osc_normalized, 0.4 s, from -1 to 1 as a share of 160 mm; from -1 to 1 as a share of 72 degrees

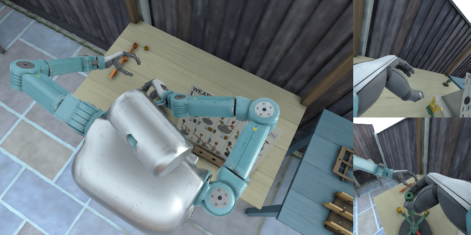R 273 197 283, -36 61 -70, 86 52 1, 15, tips 15 30 125, 24 59 126, 6 61 125. L 390 342 201, 8 -92 -38, -100 -8 0, 56, tips 15 -11 124, 21 -82 126, 4 -83 125. Base. Camera -57 -170 1266, 30 19 -94, 52 -86 -1

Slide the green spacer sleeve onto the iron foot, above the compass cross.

[0.022, 0.011, -0.028, -0.017, 0.029, -0.001, 0.99, 0.000, 0.000, 0.000, 0.000, 0.000, 0.000, 0.000, 0.000, 0.000, 0.000, 0.000, 0.000, 0.000, 0.000, 0.000, -0.18, 0.000, 0.000, 0.000, 0.000, 0.000, 0.000, 0.000, 0.000, 0.000, 0.000, 0.000, 0.000]
